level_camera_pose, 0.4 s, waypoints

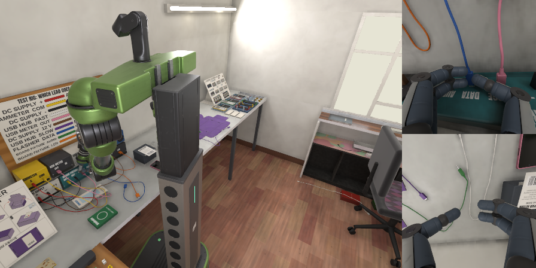R -246 794 1412, 0 100 0, -56 0 -83, 28, tips 0 -23 129, 12 22 130, -12 22 130. L -686 914 1084, 8 98 20, -73 19 -66, 6, tips 0 13 128, 12 -11 131, -12 -9 132. Base. Camera 1757, 1 50 86, 100 -2 0
R439698603500600500444500417028t500500500i500500500m500500500 L329729521508598520427519434006t500500500i500500500m500500500 B500500500

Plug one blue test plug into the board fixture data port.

R438698603500600500444500417028 L327728522504599515426513434000t500495497i500506497m500508495
